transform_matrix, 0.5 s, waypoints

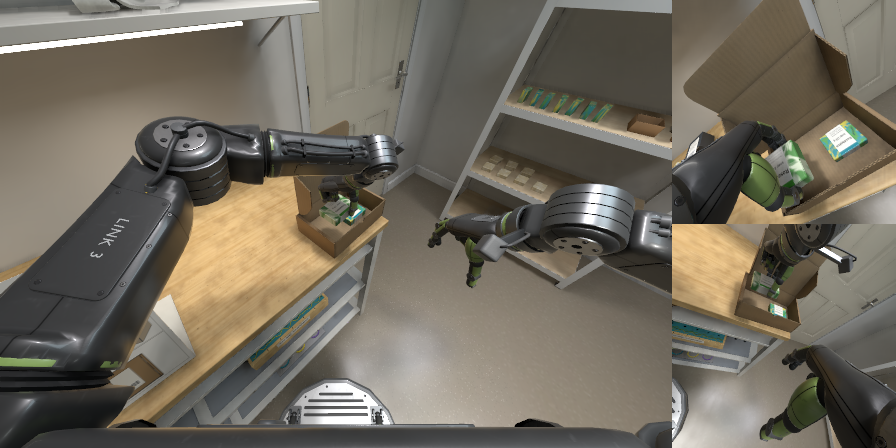R 352 -239 1035, -8 -3 -100, 94 34 -8, 91, tips 15 -6 124, 24 100 126, 6 99 125, -10 40 66, -21 40 59. L 548 -16 1003, 0 -1 -100, -69 -73 1, 57, tips 16 -10 124, 24 -82 125, 6 -81 125, -10 -43 56, -22 -42 51. Base. Head 0 48. Camera 102 -4 1423, 67 0 -74, 0 -100 0
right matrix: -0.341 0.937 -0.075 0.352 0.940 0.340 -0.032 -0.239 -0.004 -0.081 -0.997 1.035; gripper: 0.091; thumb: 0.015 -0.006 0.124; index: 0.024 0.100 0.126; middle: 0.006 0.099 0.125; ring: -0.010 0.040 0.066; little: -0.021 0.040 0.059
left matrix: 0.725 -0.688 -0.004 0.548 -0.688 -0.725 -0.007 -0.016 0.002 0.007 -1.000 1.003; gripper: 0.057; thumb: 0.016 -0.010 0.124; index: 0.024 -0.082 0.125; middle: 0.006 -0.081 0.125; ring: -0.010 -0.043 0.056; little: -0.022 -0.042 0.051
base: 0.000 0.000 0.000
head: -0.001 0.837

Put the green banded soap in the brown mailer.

right matrix: -0.341 0.937 -0.075 0.352 0.940 0.340 -0.032 -0.238 -0.004 -0.081 -0.997 1.035; index: 0.023 0.099 0.125; middle: 0.006 0.100 0.125
left matrix: 0.735 -0.678 -0.005 0.578 -0.678 -0.735 -0.005 0.004 0.000 0.007 -1.000 0.912; gripper: 0.042; thumb: 0.016 -0.031 0.122; index: 0.022 -0.071 0.124; middle: 0.006 -0.070 0.123; ring: -0.011 -0.042 0.056
